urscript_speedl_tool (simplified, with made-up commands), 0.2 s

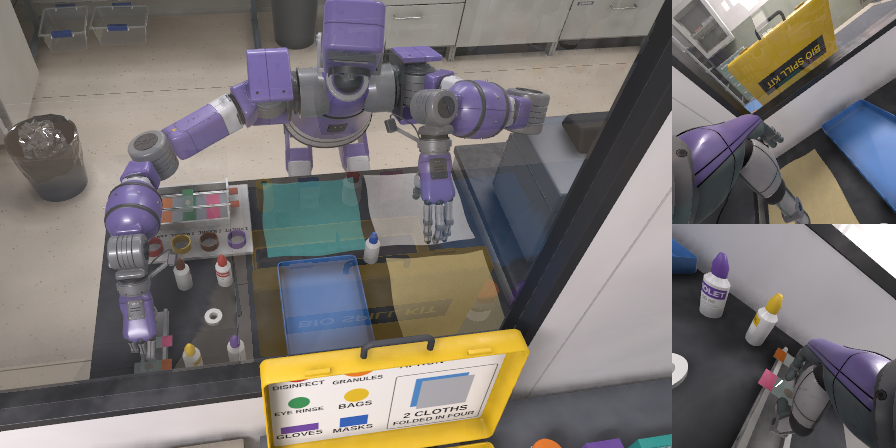R -338 1160 623, 1 100 -2, 18 -2 -98, 16, tips 17 25 106, 17 69 108, 7 44 74, -10 40 66. L 222 907 794, 0 100 0, -16 0 99, 96, tips 15 12 123, 21 -106 124, 4 -106 125, -13 -107 122. Base. Camera 1169, 4 76 64, 100 -5 0

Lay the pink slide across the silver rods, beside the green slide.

right: speedl(in_tool([0.000, 0.000, 0.006, 0.00, 0.00, 0.00]), a=5)
right: rq_move(211)
right: set_thumb([0.000, 0.000, 0.000])
right: set_index([0.000, 0.000, 0.000])
right: set_middle([0.000, 0.000, 0.000])
right: set_ring([0.000, 0.000, 0.000])
left: speedl(in_tool([0.000, 0.000, 0.000, 0.00, 0.00, 0.00]), a=5)
left: rq_move(0)
left: set_thumb([0.000, 0.000, 0.000])
left: set_index([0.000, 0.000, 0.000])
left: set_middle([0.000, 0.000, 0.000])
left: set_ring([0.000, 0.000, 0.000])
set_base([0.000, 0.000, 0.00])
